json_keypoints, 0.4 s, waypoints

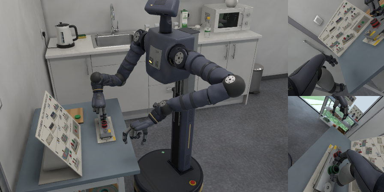R 457 -30 78, 0 -1 -100, 32 95 -1, 31, tips 14 23 124, 24 69 125, 6 70 125, -10 43 55, -22 42 51. L 439 329 122, 34 10 -94, -89 36 -29, 66, tips 15 -6 125, 24 -87 125, 7 -87 125, -10 -40 66, -21 -39 59. Base. Camera 873 1213 897, -43 -77 -48, -87 50 -2
{"right": {"points": [457.2, -28.9, 198.4, 449.1, -54.1, 78.6, 465.6, -5.9, 78.2], "thumb": [14.2, 23.5, 124.5], "index": [24.0, 69.2, 125.4], "middle": [6.0, 69.6, 125.3], "ring": [-10.2, 43.3, 55.4], "little": [-22.0, 41.7, 50.8]}, "left": {"points": [397.7, 317.7, 234.3, 400.5, 344.4, 109.7, 476.7, 313.8, 134.3], "thumb": [15.3, -6.1, 124.5], "index": [24.1, -86.8, 125.4], "middle": [6.9, -86.8, 125.4], "ring": [-9.8, -40.1, 65.7], "little": [-21.2, -38.7, 59.4]}, "base": [0.0, 0.0, 0.000]}

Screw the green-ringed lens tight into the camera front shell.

{"right": {"points": [458.5, -30.6, 198.7, 471.8, -52.9, 78.7, 445.0, -8.2, 78.7], "thumb": [15.2, 23.1, 124.4], "index": [23.9, 69.4, 125.4], "middle": [5.9, 69.3, 125.4], "ring": [-10.2, 40.8, 62.8], "little": [-21.1, 39.5, 57.2]}, "left": {"points": [398.2, 317.8, 234.0, 400.9, 344.6, 109.4, 477.2, 314.0, 134.1], "thumb": [15.4, -6.4, 124.5], "index": [24.0, -86.2, 125.3], "middle": [6.8, -87.0, 125.4], "ring": [-9.8, -40.2, 65.8], "little": [-20.9, -38.7, 59.5]}}
